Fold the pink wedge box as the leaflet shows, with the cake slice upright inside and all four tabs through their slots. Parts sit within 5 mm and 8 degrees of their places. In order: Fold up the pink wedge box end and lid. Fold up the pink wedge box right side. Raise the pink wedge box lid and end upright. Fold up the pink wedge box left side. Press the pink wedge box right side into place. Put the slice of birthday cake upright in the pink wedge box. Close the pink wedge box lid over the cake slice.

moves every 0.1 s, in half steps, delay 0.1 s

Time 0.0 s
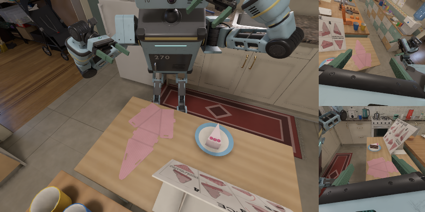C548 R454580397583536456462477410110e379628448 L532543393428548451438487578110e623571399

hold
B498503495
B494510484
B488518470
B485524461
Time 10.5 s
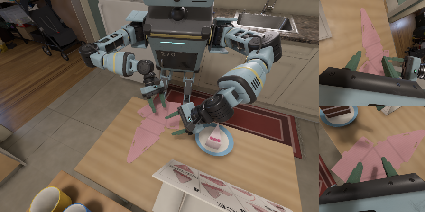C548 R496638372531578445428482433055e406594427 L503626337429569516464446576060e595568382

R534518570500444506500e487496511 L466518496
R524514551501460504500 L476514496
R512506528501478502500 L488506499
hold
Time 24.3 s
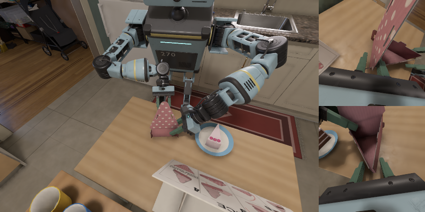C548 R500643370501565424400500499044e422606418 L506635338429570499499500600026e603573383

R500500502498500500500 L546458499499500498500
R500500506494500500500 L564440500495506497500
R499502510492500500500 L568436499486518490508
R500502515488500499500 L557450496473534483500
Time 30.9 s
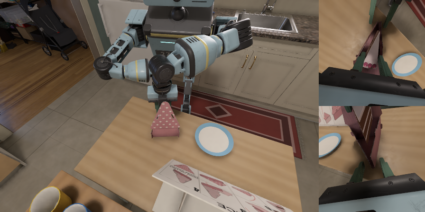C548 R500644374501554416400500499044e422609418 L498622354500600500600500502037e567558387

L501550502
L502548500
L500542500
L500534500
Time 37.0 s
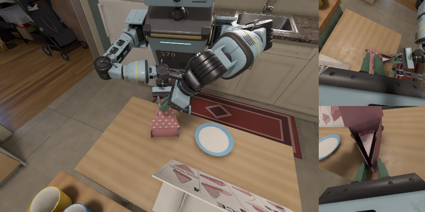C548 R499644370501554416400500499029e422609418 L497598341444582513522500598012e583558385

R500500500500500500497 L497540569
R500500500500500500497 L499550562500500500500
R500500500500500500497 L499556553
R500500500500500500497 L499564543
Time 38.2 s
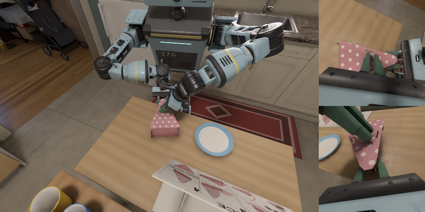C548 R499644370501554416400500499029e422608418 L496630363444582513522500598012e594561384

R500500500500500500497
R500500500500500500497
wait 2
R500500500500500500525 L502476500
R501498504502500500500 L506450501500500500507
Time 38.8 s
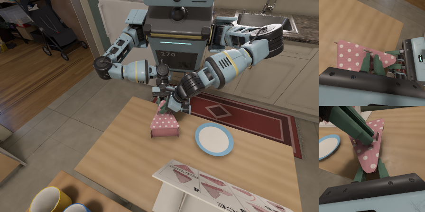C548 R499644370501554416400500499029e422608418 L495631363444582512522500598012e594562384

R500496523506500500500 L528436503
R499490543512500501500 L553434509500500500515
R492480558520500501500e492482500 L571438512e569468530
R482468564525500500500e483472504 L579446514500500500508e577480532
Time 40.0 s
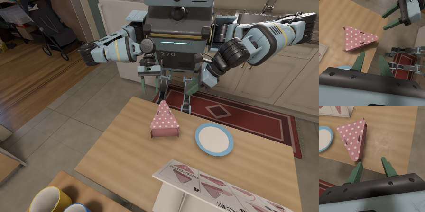C548 R482623386501580441400501498054e406592427 L525604369444582512522500598040e625557397

hold
hold
hold
hold
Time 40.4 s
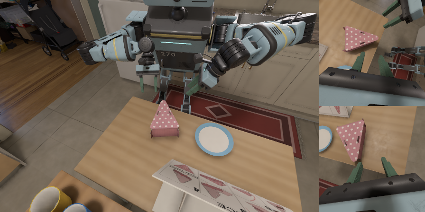C548 R482622386501581441400500498054e405592428 L525604369444582512522500598040e625557397

hold
hold
hold
hold
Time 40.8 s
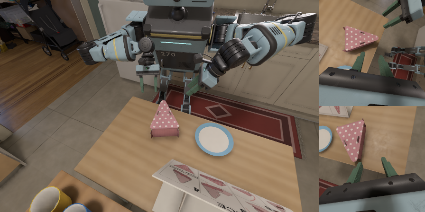C548 R482622386501581441400500498054e405592428 L525604369444582512522500598040e625557397

hold
hold
hold
hold
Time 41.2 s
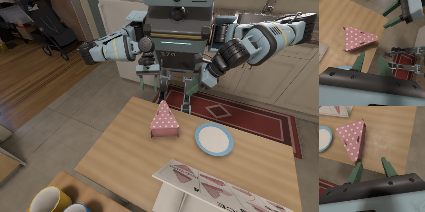C548 R482622386501581441400500498054e405592428 L525604369444582512522500598040e625557397

done
